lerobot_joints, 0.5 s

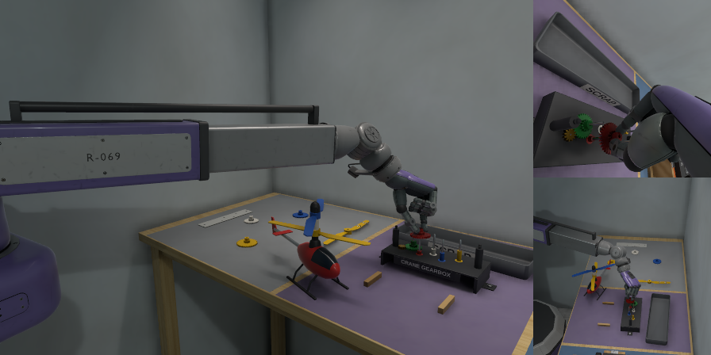R joints 27 87 246 -31 -56 16, 746 -445 99, -23 -29 -93, 77 -64 1, 0, tips 15 39 122, 16 61 122, 7 33 73, -8 29 66, -17 31 58. Torso joints 608. Base. Camera -100 -628 399, 80 56 -22, 57 -82 -3
{"j1.pos": 26.8, "j2.pos": 87.1, "j3.pos": 245.5, "j4.pos": -30.9, "j5.pos": -55.6, "j6.pos": 16.0, "grip.pos": 0, "thumb_x.pos": 15.1, "thumb_y.pos": 39.0, "thumb_z.pos": 121.6, "index_x.pos": 15.9, "index_y.pos": 60.8, "index_z.pos": 121.9, "middle_x.pos": 6.6, "middle_y.pos": 33.0, "middle_z.pos": 73.3, "ring_x.pos": -7.7, "ring_y.pos": 28.7, "ring_z.pos": 66.0, "little_x.pos": -17.0, "little_y.pos": 31.2, "little_z.pos": 58.4, "t1.pos": 607.6, "forward.pos": 0.0, "left.pos": 0.0, "turn_left.pos": 0.0}

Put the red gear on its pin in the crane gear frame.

{"j1.pos": 26.8, "j2.pos": 84.8, "j3.pos": 247.1, "j4.pos": -31.8, "j5.pos": -53.6, "j6.pos": 17.4, "grip.pos": 0, "thumb_x.pos": 16.0, "thumb_y.pos": 46.9, "thumb_z.pos": 118.9, "index_x.pos": 16.8, "index_y.pos": 53.8, "index_z.pos": 120.1, "middle_x.pos": 6.5, "middle_y.pos": 32.6, "middle_z.pos": 73.7, "ring_x.pos": -7.9, "ring_y.pos": 28.8, "ring_z.pos": 65.2, "little_x.pos": -16.5, "little_y.pos": 31.4, "little_z.pos": 59.3, "t1.pos": 607.6, "forward.pos": 0.2, "left.pos": 0.1, "turn_left.pos": 0.0}
